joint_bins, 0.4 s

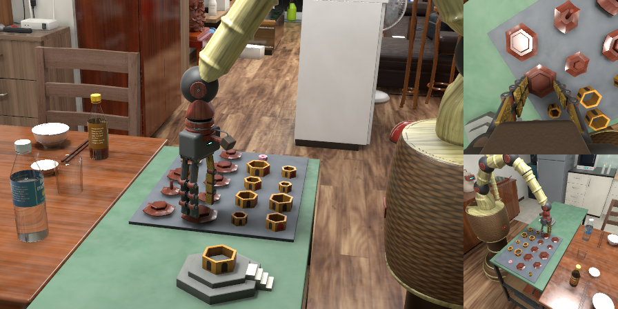R joints -10 33 32 82 0 33 35, 626 108 49, -1 -1 -100, -41 -91 1, 61. Torso joints 227. Base. Camera 337 1301 649, 17 -92 -37, -98 -19 2

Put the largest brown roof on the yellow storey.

128 130 128 127 128 127 128 72 128 128 128 128
